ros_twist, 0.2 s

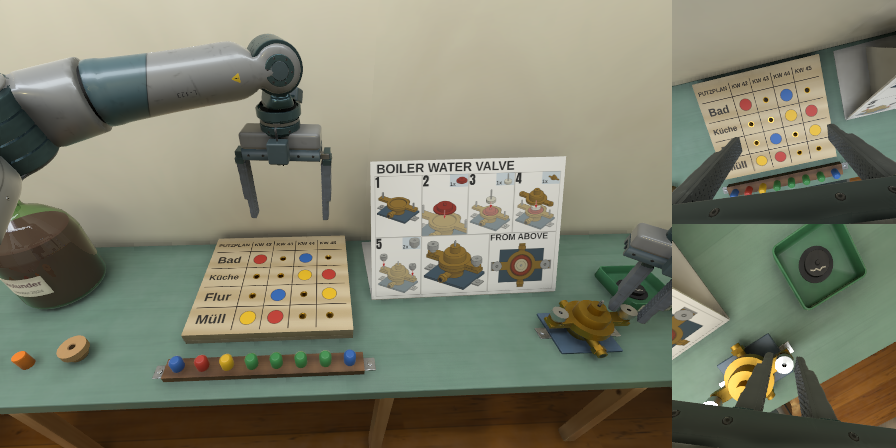R 523 -535 74, 0 0 -100, -59 -81 0, 33. L 625 114 208, 0 0 -100, 0 -100 0, 128. Base. Camera 141 2 565, 78 4 -62, 4 -100 0

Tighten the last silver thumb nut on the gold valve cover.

right_twist: {linear: {x: -0.003, y: 0.001, z: -0.002}, angular: {x: 0.01, y: 0.01, z: 2.09}}
right_gripper: {position: 0.033}
left_twist: {linear: {x: 0.000, y: 0.000, z: 0.000}, angular: {x: 0.00, y: 0.00, z: 0.00}}
left_gripper: {position: 0.128}
cmd_vel: {linear: {x: 0.000, y: 0.000}, angular: {z: 0.00}}
